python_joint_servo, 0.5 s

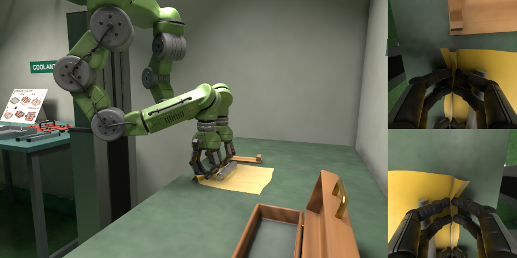R joints -27 -42 60 92 124 142 -23, 326 -73 11, 1 0 -100, -100 9 -1, 0, tips 18 -10 143, 18 6 142, -18 8 142, -18 -8 142. L joints -29 -40 65 84 126 140 -31, 341 55 11, 0 0 -100, 100 -10 0, 0, tips 18 10 143, 18 -6 142, -18 -8 142, -18 8 143. Torso joints 727. Base. Camera 566 -895 311, -32 93 -17, 95 33 0
right.servo_j([-0.473, -0.728, 1.049, 1.606, 2.166, 2.483, -0.406])
right.gripper.move(0.000)
right.move_thumb(0.018, -0.010, 0.143)
right.move_index(0.018, 0.006, 0.142)
right.move_middle(-0.018, 0.008, 0.142)
right.move_ring(-0.018, -0.008, 0.142)
left.servo_j([-0.503, -0.691, 1.128, 1.468, 2.191, 2.447, -0.539])
left.gripper.move(0.000)
left.move_thumb(0.018, 0.010, 0.143)
left.move_index(0.018, -0.006, 0.142)
left.move_middle(-0.018, -0.008, 0.142)
left.move_ring(-0.018, 0.008, 0.143)
torso.move(0.727)
base.move(0.000, 0.000, 0.000)

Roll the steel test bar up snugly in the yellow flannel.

right.servo_j([-0.461, -0.709, 1.044, 1.588, 2.172, 2.480, -0.414])
right.move_thumb(0.018, -0.004, 0.142)
right.move_index(0.018, -0.001, 0.140)
right.move_middle(-0.018, -0.001, 0.140)
right.move_ring(-0.018, 0.002, 0.140)
left.servo_j([-0.493, -0.670, 1.125, 1.446, 2.195, 2.446, -0.547])
left.move_thumb(0.018, 0.004, 0.142)
left.move_index(0.018, 0.000, 0.140)
left.move_middle(-0.018, 0.002, 0.140)
left.move_ring(-0.018, 0.000, 0.140)
